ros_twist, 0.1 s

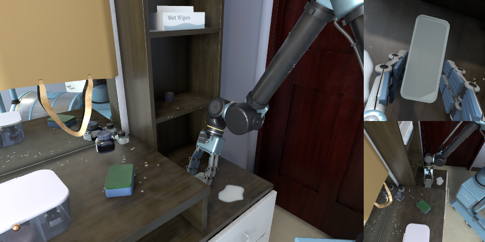R 576 465 30, -34 30 -89, 66 75 0, 61. Camera -148 455 557, 91 9 -40, 9 -100 -2

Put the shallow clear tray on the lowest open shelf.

twist: {linear: {x: -0.004, y: -0.009, z: 0.109}, angular: {x: 0.00, y: 0.00, z: 0.00}}
gripper: {position: 0.058}
